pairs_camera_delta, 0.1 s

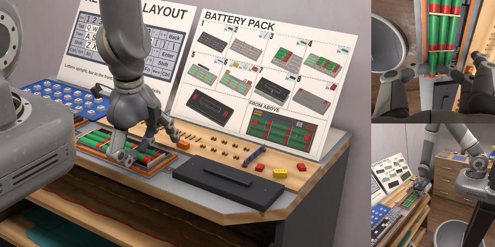R -104 68 1131, 4 80 60, 57 -51 64, 10, tips 0 -19 158, 30 97 175, 0 15 160, -30 97 175. Base. Camera 589, 2 -90 -43

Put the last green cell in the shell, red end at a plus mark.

position x=-1 y=+5 z=+3 rotation rx=-1.2 ry=+0.8 rz=-1.6 grip=-10 thumb thumb_x=+0 thumb_y=+3 thumb_z=-2 index index_x=+0 index_y=+0 index_z=+0 middle middle_x=+0 middle_y=-5 middle_z=-3 ring ring_x=+0 ring_y=+0 ring_z=+0 | base forward=+0 left=+0 turn_left=+0.0
